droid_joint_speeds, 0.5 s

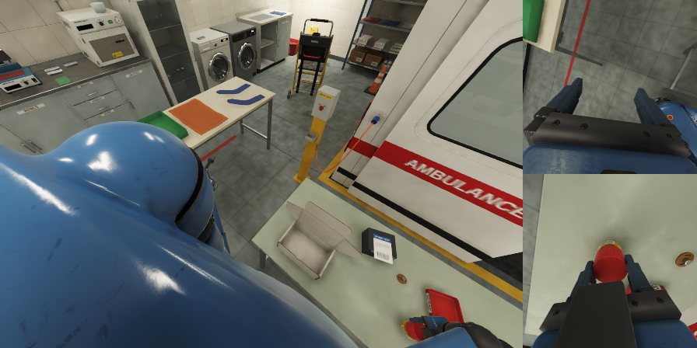R joints 35 6 86 0 -92 -164, 403 -444 63, 1 -1 -100, 77 63 0, 55. L joints 60 -9 130 0 -91 127, 272 550 246, 25 44 -86, 18 -90 -40, 94. Torso joints 823. Base. Camera 85 50 921, 46 39 -80, 65 -76 0

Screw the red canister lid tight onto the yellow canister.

[0.01, 0.02, -0.06, 0.01, 0.03, 2.17, 0.52, -0.01, 0.00, 0.01, 0.00, 0.00, 0.00, 0.00, 0.000, 0.000, 0.000, 0.000]
